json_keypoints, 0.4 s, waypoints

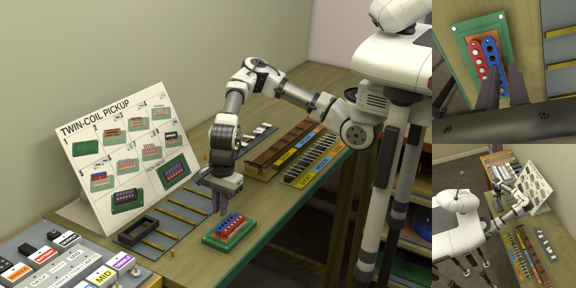R 475 395 80, 1 -1 -100, 100 0 1, 13. Base. Camera -175 1440 910, 48 -75 -45, -83 -55 3
{"arm": {"points": [474.0, 396.2, 200.4, 458.5, 395.5, 80.3, 491.2, 395.5, 80.6]}, "base": [0.0, 0.0, 0.000]}

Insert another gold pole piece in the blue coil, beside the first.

{"arm": {"points": [515.1, 537.9, 187.7, 494.9, 538.1, 67.6, 536.0, 538.1, 67.8]}}
